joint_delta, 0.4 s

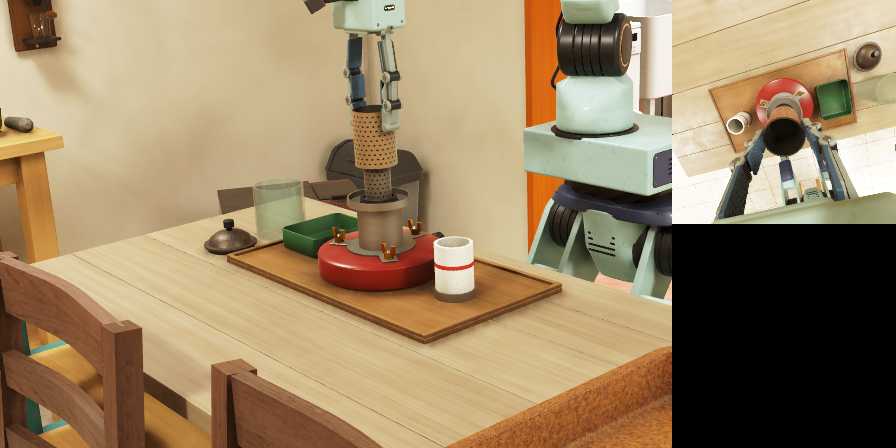R joints -23 22 -31 90 12 72 -8, 526 2 250, 1 1 -100, -2 -100 -1, 61. Torso joints 349. Base. Camera 1494 1187 547, -57 -77 -29, -79 61 -7

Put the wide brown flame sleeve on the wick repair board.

R469459505462474572550491 B500500500
